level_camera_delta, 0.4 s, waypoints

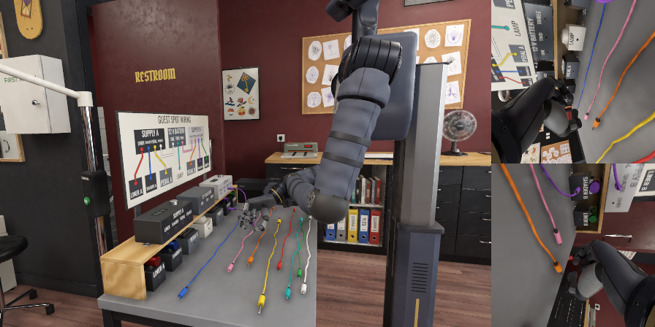R 123 396 1267, 15 68 72, -96 -7 27, 9, tips 18 30 107, 18 64 108, 7 43 74, -10 40 66, -21 40 59. L 2 359 832, -32 70 -64, 92 7 -39, 9, tips 17 -30 106, 18 -64 108, 6 -43 74, -10 -40 66, -21 -39 59. Base. Camera 435, 0 16 99, 100 3 0

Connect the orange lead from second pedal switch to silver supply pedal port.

R500507499500500500501t500500500m500500500r500500500l500500500 L498544427498480501501t500500500i500500500m500500500r500499499l500500500 B500500500
